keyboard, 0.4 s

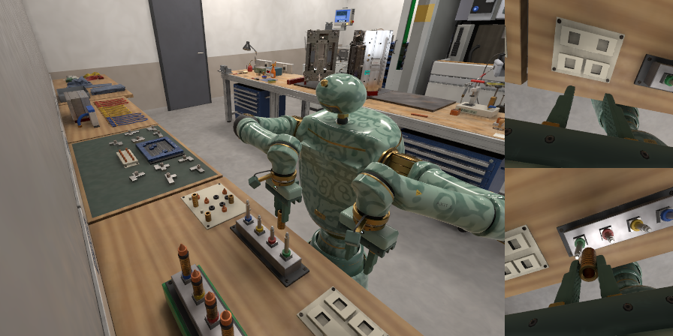R 75 502 624, 0 100 0, -50 -1 86, 23. L 234 491 437, 0 100 1, -58 -1 82, 40. Base. Camera 700, -1 48 88, 100 2 0

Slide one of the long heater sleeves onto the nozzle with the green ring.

R> d16 r4 s14 x22
